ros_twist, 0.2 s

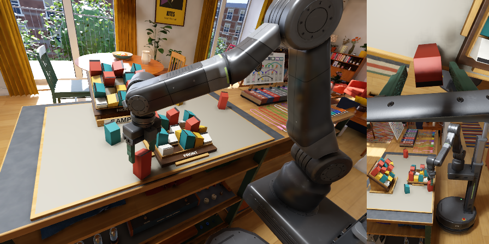R 353 479 112, 0 0 -100, 36 -93 0, 72. Base. Camera -74 625 515, 71 -48 -51, -48 -87 14

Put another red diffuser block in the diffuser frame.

twist: {linear: {x: 0.002, y: -0.002, z: -0.046}, angular: {x: 0.00, y: 0.00, z: 0.00}}
gripper: {position: 0.072}
cmd_vel: {linear: {x: 0.000, y: 0.000}, angular: {z: 0.00}}
